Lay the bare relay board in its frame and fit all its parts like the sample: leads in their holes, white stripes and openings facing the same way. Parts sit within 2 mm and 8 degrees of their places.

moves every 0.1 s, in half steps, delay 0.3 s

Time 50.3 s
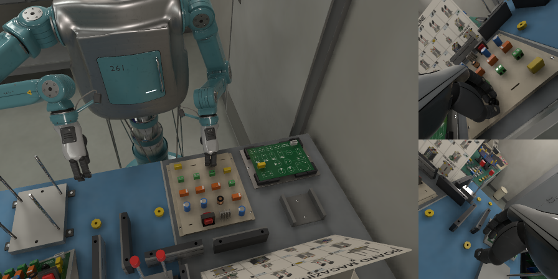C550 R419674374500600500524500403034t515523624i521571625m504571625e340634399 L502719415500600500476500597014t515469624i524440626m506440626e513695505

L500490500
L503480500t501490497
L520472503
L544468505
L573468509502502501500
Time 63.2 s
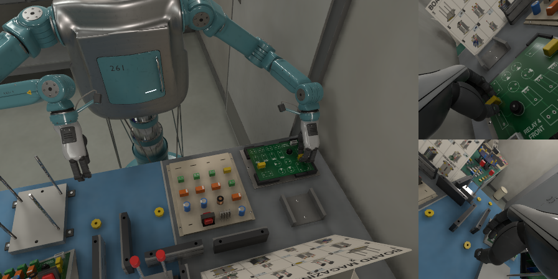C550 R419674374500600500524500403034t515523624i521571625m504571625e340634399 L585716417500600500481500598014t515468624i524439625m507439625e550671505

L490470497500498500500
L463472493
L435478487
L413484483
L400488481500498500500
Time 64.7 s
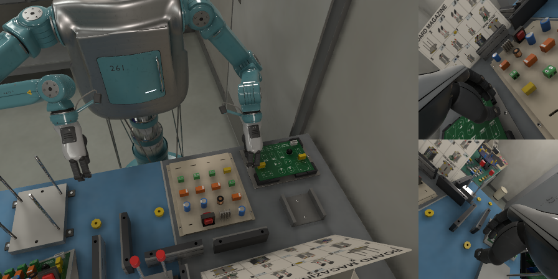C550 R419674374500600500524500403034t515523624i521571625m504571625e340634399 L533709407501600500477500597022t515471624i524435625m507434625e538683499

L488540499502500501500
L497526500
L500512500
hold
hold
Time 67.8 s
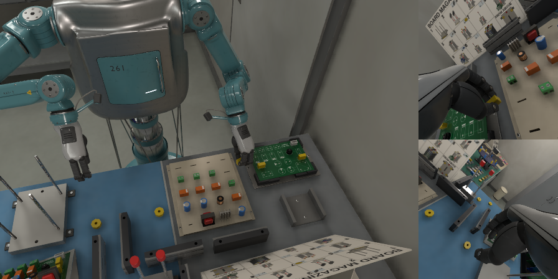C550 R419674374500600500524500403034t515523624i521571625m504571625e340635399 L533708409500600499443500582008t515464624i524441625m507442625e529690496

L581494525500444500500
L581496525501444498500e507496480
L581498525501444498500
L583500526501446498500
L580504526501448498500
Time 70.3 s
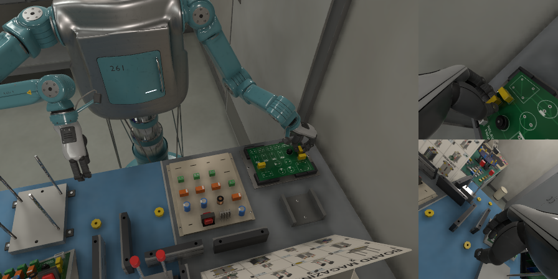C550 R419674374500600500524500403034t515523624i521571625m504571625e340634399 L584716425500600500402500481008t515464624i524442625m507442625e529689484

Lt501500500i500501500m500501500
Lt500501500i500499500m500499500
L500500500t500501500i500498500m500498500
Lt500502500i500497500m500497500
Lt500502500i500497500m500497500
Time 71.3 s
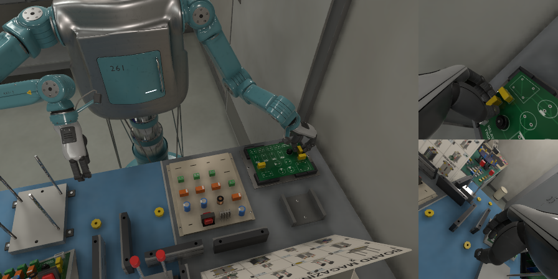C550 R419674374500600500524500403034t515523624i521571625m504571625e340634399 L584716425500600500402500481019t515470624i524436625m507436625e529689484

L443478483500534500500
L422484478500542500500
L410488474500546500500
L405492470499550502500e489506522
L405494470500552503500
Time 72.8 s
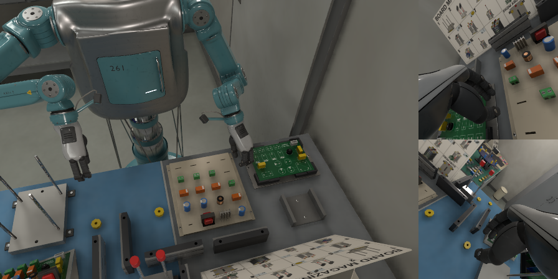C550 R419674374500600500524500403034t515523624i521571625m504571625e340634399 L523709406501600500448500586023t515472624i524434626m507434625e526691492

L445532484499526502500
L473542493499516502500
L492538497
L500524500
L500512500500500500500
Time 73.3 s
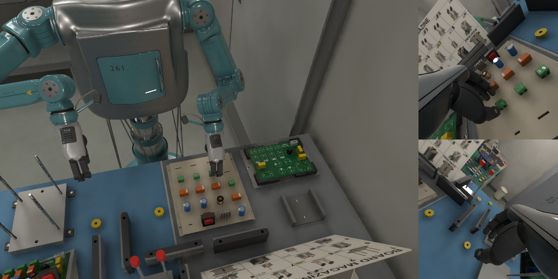C550 R419674374500600500524500403034t515523624i521571625m504571625e340634399 L506716401500600500475500597023t515472624i524434626m507434625e523692489

hold
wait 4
L500498500
hold
hold
hold
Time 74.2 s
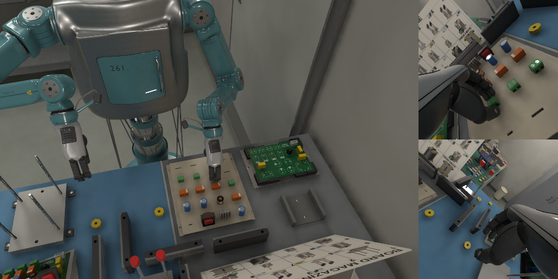C550 R419674374500600500524500403034t515523624i521571625m504571625e340634399 L506719401500600500476500597023t515472624i524434626m507434625e523693491

Lt500495500i500506500m500505500
hold
Lt500495500i500506500m500506500
Lt500496500i500506500m500506500
Lt500496500i500506500m500506500
L501498498t500499499i500502499m499501499
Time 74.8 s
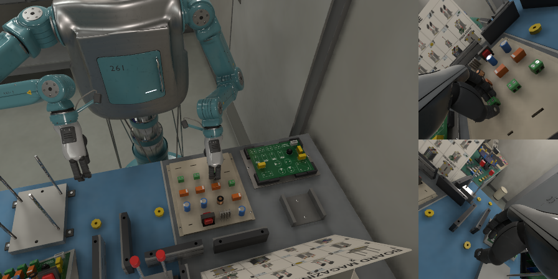C550 R419674374500600500524500403034t515523624i521571625m504571625e340634399 L506719401500600500476500597013t515467624i524439626m507439626e523693490

L502492501t501493498i499502498m499502498
L503482502t502488496i499503498m499504497
L517472507t502487496i499505498
L534466515m500505498
L559468528t501489497i499506498
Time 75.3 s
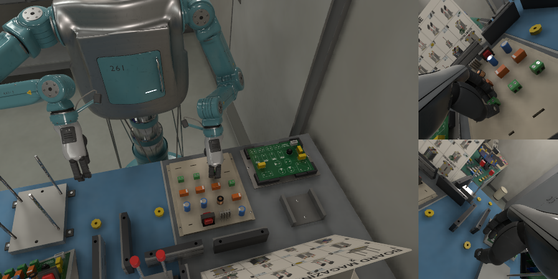C550 R419674374500600500524500403034t515523624i521571625m504571625e340634399 L506717401500600500476500597011t515467624i524442625m506441625e523693490

L579474538
L590482543
L593486546
L594490547
L596492545
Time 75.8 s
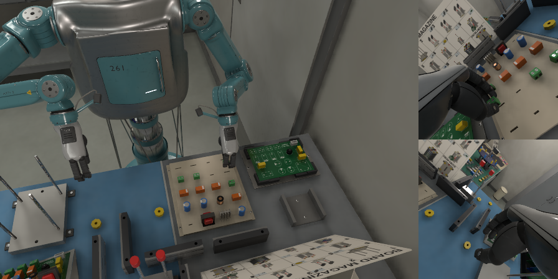C550 R419674374500600500524500403034t515523624i521571625m504571625e340634399 L522709409500600500476500597010t515466624i524441625m507441625e534686499

L596496545
L594500544
L594504544
L591506545
L580512539
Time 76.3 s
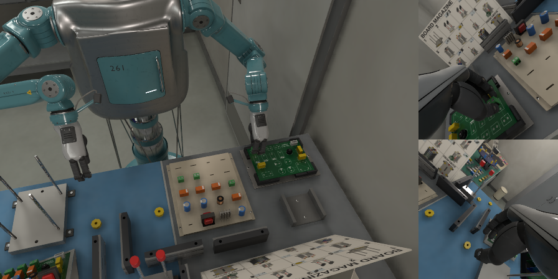C550 R419674374500600500524500403034t515523624i521571625m504571625e340634399 L547708421500600500477500597010t515466624i524441625m507441625e543675516

L562518531
L535522516
L514524508
L503516502
hold
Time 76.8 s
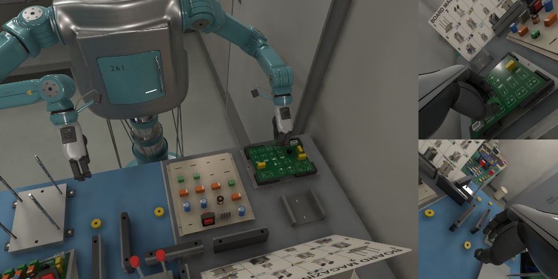C550 R419674374500600500524500403034t515523624i521571625m504571625e340634399 L565711430500600500476500597010t515466624i524441625m507441625e544669523

hold
L498500499
hold
L500502500
L500506500
L500512500
L498514499
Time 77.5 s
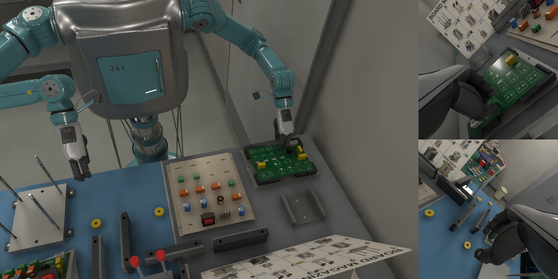C550 R419674374500600500524500403034t515523624i521571625m504571625e340634399 L566713430500600500476500597010t515466624i524441625m507441625e544670523

L500510500
hold
hold
hold
Lt500495498i499503499m500503499
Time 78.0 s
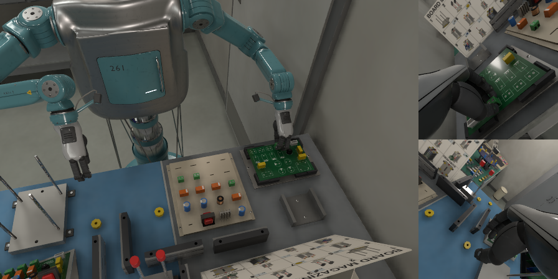C550 R419674374500600500524500403034t515523624i521571625m504571625e340634399 L566716430500600500476500597010t515466624i524441625m507441625e543671523

Lt500499500i500501500m500501500
Lt500501500i500499500m500499500
Lt500501500i500498500m500498500
Lt500502500i500497500m500497500
L501498498t500503500i500497500m500497500
L501496498t500505500i500495500m500495500
L498492499t500503500
L496480499m500497500
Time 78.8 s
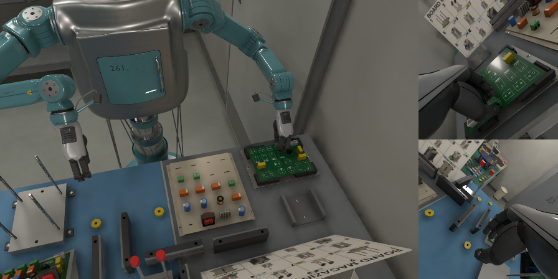C550 R419674374500600500524500403034t515523624i521571625m504571625e340634399 L566716430500600500476500597014t515468624i524439625m507439626e543671523

L488472496
L465472484i500499500
L439478472
L417484464
L406488459
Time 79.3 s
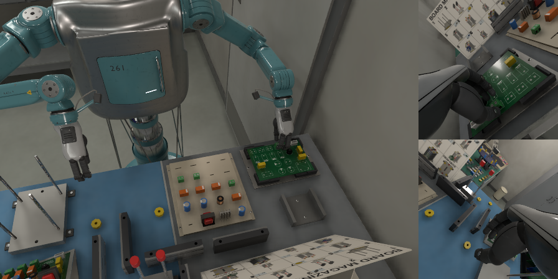C550 R419674374500600500524500403034t515523624i521571625m504571625e340634399 L564711429500600500476500597023t515472624i524434625m507434626e544670523

L402492455
L399494455
L399496455
L400498457e464548431
L400502457
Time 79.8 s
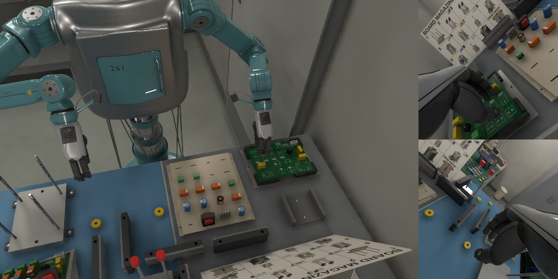C550 R419674374500600500524500403034t515523624i521571625m504571625e340634399 L544708420500600500476500597024t515472624i524434625m507434626e543675514

L399504455
L400504457
L400508457
L402514458
L410520461
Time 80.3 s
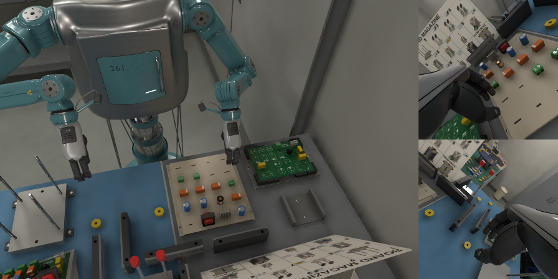C550 R419674374500600500524500403034t515523624i521571625m504571625e340634399 L514708407500600500476500597024t515472624i524434625m507434626e531689492

L437532474
L469542488
L490538497
L498526499
L500514500
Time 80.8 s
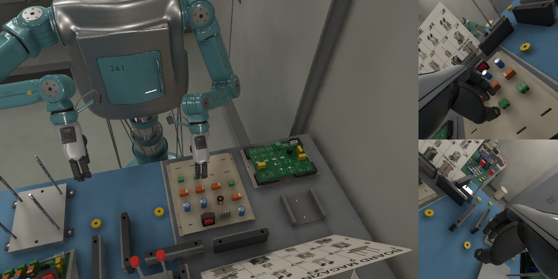C550 R419674373500600500524500403034t515523624i521571625m504571625e340634399 L493714398500600500476500597024t515472624i524434625m507434626e517694482

hold
hold
hold
Lt500495500i500505500m500506500
hold
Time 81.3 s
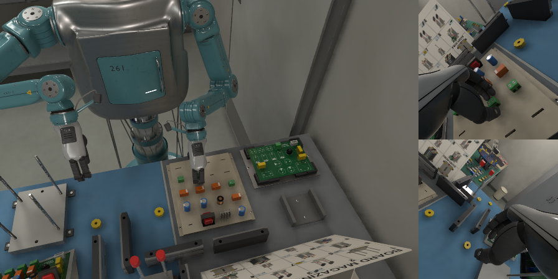C550 R419674374500600500524500403034t515523624i521571625m504571625e340634399 L493719398500600500476500597024t515472624i524434625m507434626e517695484

Lt500495500i500505500m500506500
Lt500496500i500505500m500506500
Lt500496500i500505500m500506500
L500498500t500501500i500506500m500501499
L500490500t501495498i499502499m499502498
L504480501t501490497i499502499m499504498
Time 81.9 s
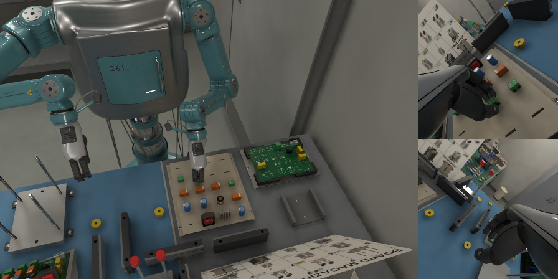C550 R419674374500600500524500403034t515523624i521571625m504571625e340634399 L493719398500600500476500597012t515467625i524440626m507441626e517695484

L518470509t502485496i499503498m499506498
L539466518t501487497i499505498
L565470530i499506498m500507497
L588476539
L598480545
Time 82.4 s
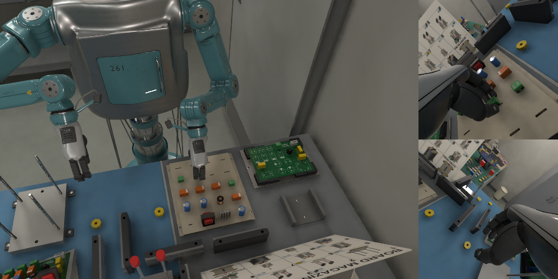C550 R419674374500600500524500403034t515523624i521571625m504571625e340634399 L494715398500600500476500597010t515466624i524441626m506442626e518694483

L600484546
L602490547
L603494546
L603496546
L602498547
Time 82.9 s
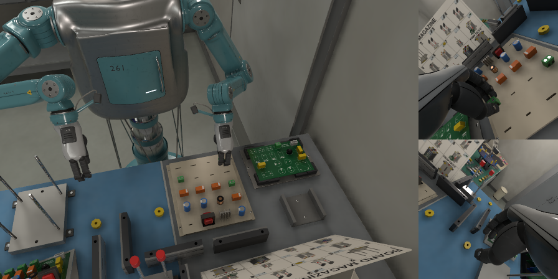C550 R419674374500600500524500403034t515523624i521571625m504571625e340634399 L519708410500600500476500597010t515466625i524441626m507442626e536685501

L602502547
L600506546
L588512539
L569518531
L540524520
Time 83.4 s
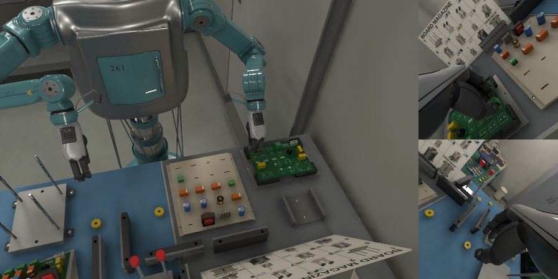C550 R419674374500600500524500403034t515523624i521571625m504571625e340634399 L546708423500600500477500597010t515466625i524441626m507442626e545672519

L516524509
L503516502
hold
hold
L498500499
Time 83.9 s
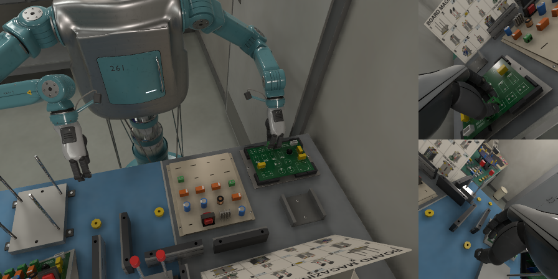C550 R419674374500600500524500403034t515523624i521571625m504571625e340634399 L558713428500600500476500597010t515466625i524441626m507442626e544670523

hold
L500504500500504500500
L501506498500506500500
L501512498
L500514500500502500500
hold
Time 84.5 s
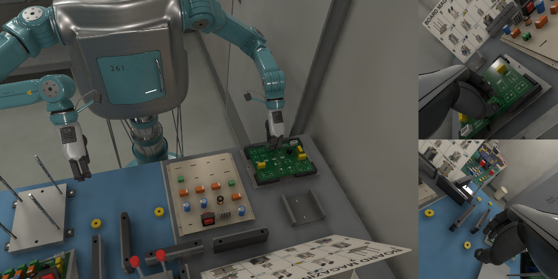C550 R419674374500600500524500403034t515523624i521571625m504571625e340634399 L558714428500600500479500598010t515466625i524441626m507442626e544669523

L500504500
hold
L500500500
Lt500491497i499504499m499505498
Lt500497499i500501499m500502499
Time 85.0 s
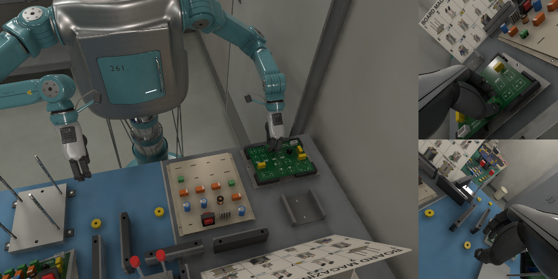C550 R419674374500600500524500403034t515523624i521571625m504571625e340634399 L558716428500600500480500598009t515466625i524441625m507442626e544670523

Lt500501500i500499500m500499500
Lt500501500
Lt500502500i500498500m500498500
Lt500502500i500497500m500497500
L500498500t500505500i500494500m500493500
L500496500
L498492499
L494480498
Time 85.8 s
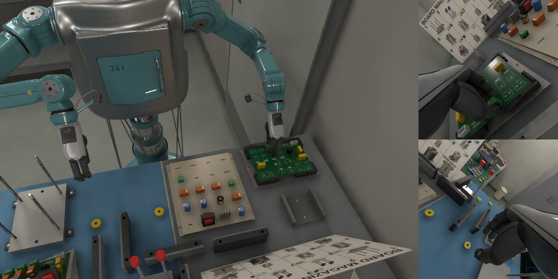C550 R419674374500600500524500403034t515523624i521571625m504571625e340634399 L558716428500600500479500598016t515469625i524438625m507438626e544670523

L486470495
L462472484
L437478471
L414484462500498500500
L399488458
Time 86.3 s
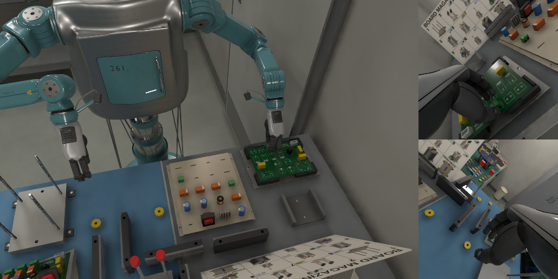C550 R419674374500600500524500403034t515523624i521571625m504571625e340634399 L557712428500600500479500598025t515473625i524434626m507433626e545669523

L392492455
L393496454
L393498454500498500500
L393498454
L392500455
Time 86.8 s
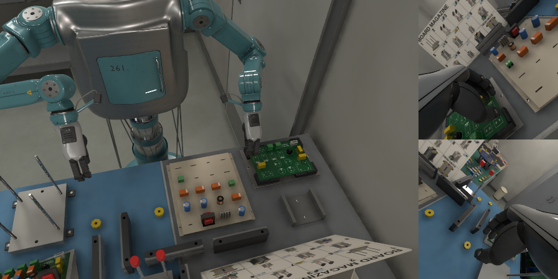C550 R419674374500600500524500403034t515523624i521571625m504571625e340634399 L534708418500600500478500598025t515473625i524434626m507433626e543677511

L393502456
L394506455499498502500
L394508455
L396512456
L404518459
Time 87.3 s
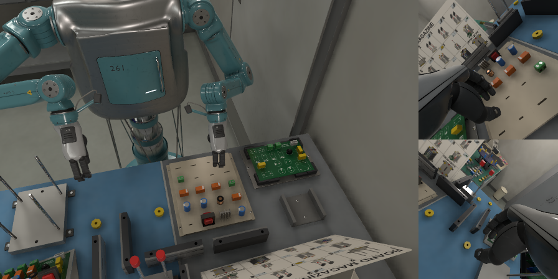C550 R419674374500600500524500403034t515523624i521571625m504571625e340634399 L503708405500600500477500597025t515473625i524434626m507433626e526691485

L431532472500500500500
L463544486
L488540496
L497528500
L500514500
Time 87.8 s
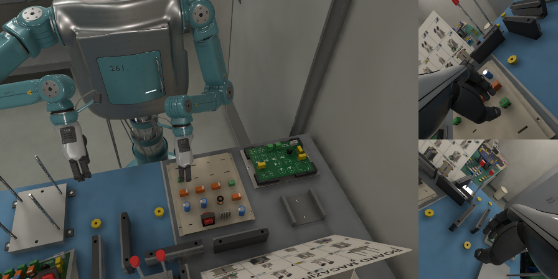C550 R419674373500600500524500403034t515523624i521571625m504571625e340634399 L481712395500600500476500597025t515473625i524434626m507433626e511695475

hold
hold
hold
Lt500493500i499506500m500507500
hold
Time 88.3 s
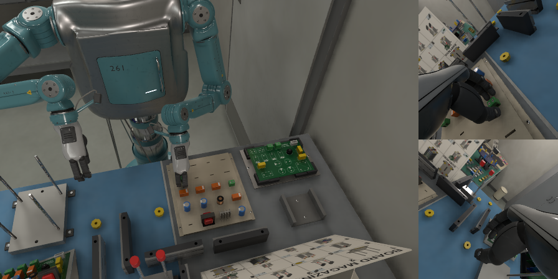C550 R419674374500600500524500403034t515523624i521571625m504571625e340634399 L479719394500600500476500597025t515473625i524434626m507433626e510695477

Lt500493500i500506500m500507499
Lt500494500i500506500m500507499
Lt500499500i500506500m500502500
L500498500t500496498i500502499m500502499
L500492500t501490497i499503498m499503498
L503482502t502485495i499504498m499505497
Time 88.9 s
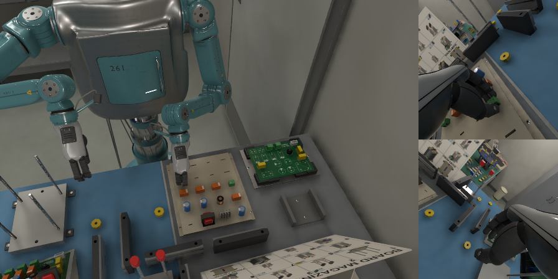C550 R419674374500600500524500403034t515523624i521571625m504571625e340634399 L479719394500600500476500597011t515467625i524441626m507441626e510695477

L517472507i499505498m499506497
L535466516
L560470527t501488496i499506498
L581476535
L592482540e571480549
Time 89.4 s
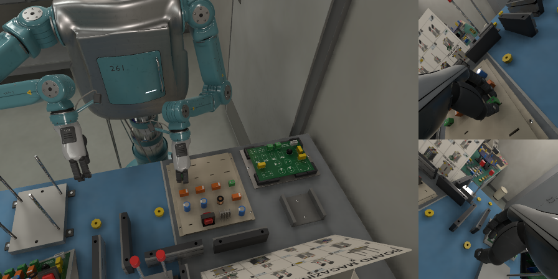C550 R419674374500600500524500403034t515523624i521571625m504571625e340634399 L482714396500600500476500597009t515465624i524441626m506441625e512695477

L594486541
L595490543
L595492543
L595494543
L595496543
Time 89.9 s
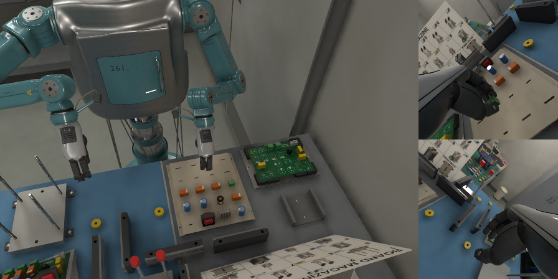C550 R419674374500600500524500403034t515523624i521571625m504571625e340634399 L504709405500600500476500597009t515465624i524441625m506441625e530689491

L596498541
L596500541
L595504543
L594508541
L583512536
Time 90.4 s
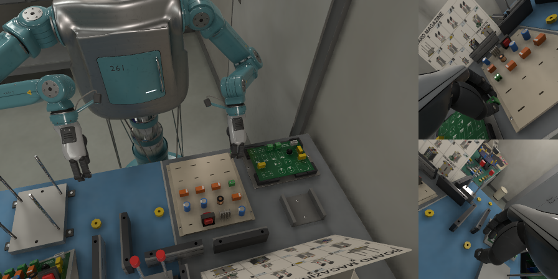C550 R419674374500600500524500403034t515523624i521571625m504571625e340634399 L529707417500600500476500597009t515465624i524441625m506441625e543677510

L564516527
L537522517
L514524508
L503516502
L500506500
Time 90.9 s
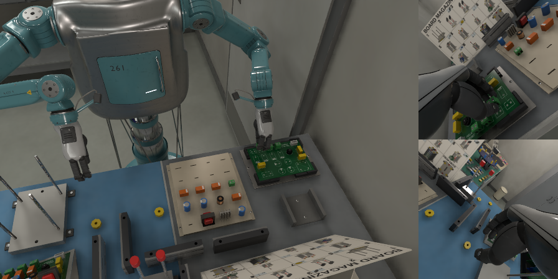C550 R419674374500600500524500403034t515523624i521571625m504571625e340634399 L549710425500600500476500597009t515465624i524441625m506441625e546669521

hold
hold
L500504500
L500508500500502500500
L500514500500504500500
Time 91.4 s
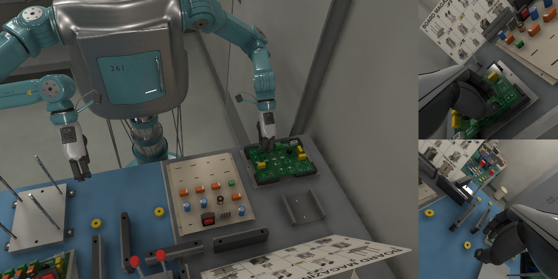C550 R419674374500600500524500403034t515523624i521571625m504571625e340634399 L551713426500600500476500597009t515465624i524441625m506441625e545669522

L497514500
L500510500
L500504500
hold
hold
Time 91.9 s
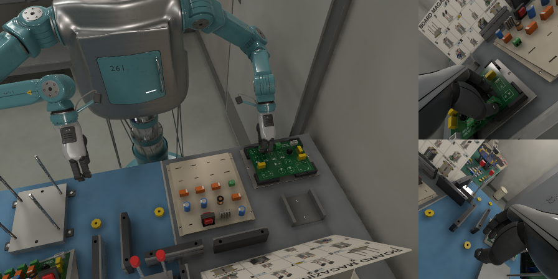C550 R419674374500600500524500403034t515523624i521571625m504571625e340634399 L550716426500600500478500598009t515465624i524441625m506441625e545670523

L500500500t500491497i499505498m500505498
Lt500497499i500502499m500502499
Lt500501500i500499500m500499500
Li500498500m500498500
L500498500t500501500i500497500m500498500
Lt500502500i500497500m500498500
